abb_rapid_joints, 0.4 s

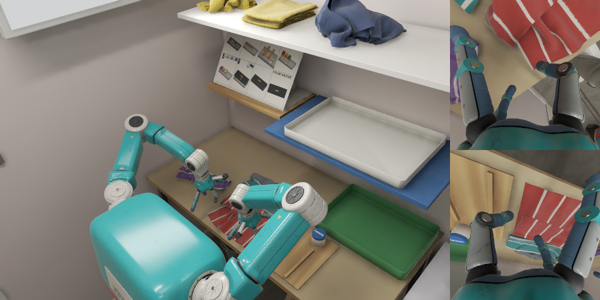R joints 123 38 -103 120 -87 60 -140, 392 -50 91, 25 3 -97, 43 89 14, 51, tips 0 -33 123, 96 0 108, 0 32 123, -96 0 108. L joints 102 69 -89 130 -89 74 -6, 395 206 92, 16 0 -99, 2 -100 1, 51, tips 0 32 123, 93 0 111, 0 -32 123, -97 0 108. Torso joints 304. Base. Camera -256 -722 1153, 51 62 -59, 73 -68 -8
T_ROB_R: MoveAbsJ [122.9,38.4,-102.9,119.6,-86.7,59.6,-139.9], vmax, fine, tool0;
T_ROB_R: g_MoveTo 51.4;
T_ROB_R: Set_thumb [0.0,-32.8,122.8];
T_ROB_R: Set_index [96.1,0.0,108.3];
T_ROB_R: Set_middle [0.0,32.0,123.2];
T_ROB_R: Set_ring [-96.5,0.0,108.4];
T_ROB_L: MoveAbsJ [102.4,68.7,-89.1,130.1,-88.9,73.7,-6.2], vmax, fine, tool0;
T_ROB_L: g_MoveTo 51.1;
T_ROB_L: Set_thumb [0.0,32.3,123.0];
T_ROB_L: Set_index [93.1,0.0,111.3];
T_ROB_L: Set_middle [0.0,-32.2,123.3];
T_ROB_L: Set_ring [-96.7,0.0,108.2];
Set_torso [303.6];
Set_base [0.0,0.0,0.0];

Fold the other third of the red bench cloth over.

T_ROB_R: MoveAbsJ [123.0,38.7,-102.3,119.8,-83.8,60.2,-155.4], vmax, fine, tool0;
T_ROB_R: g_MoveTo 51.1;
T_ROB_R: Set_thumb [0.0,-33.5,122.7];
T_ROB_R: Set_index [96.3,0.0,108.0];
T_ROB_R: Set_middle [0.0,32.2,122.7];
T_ROB_R: Set_ring [-96.4,0.0,108.4];
T_ROB_L: MoveAbsJ [102.8,69.5,-88.6,133.8,-89.4,74.1,-3.5], vmax, fine, tool0;
T_ROB_L: g_MoveTo 52.0;
T_ROB_L: Set_thumb [0.0,33.2,123.1];
T_ROB_L: Set_index [96.4,0.0,108.1];
T_ROB_L: Set_middle [0.0,-32.5,123.4];
T_ROB_L: Set_ring [-96.7,0.0,108.4];
Set_base [-0.1,0.0,0.0];
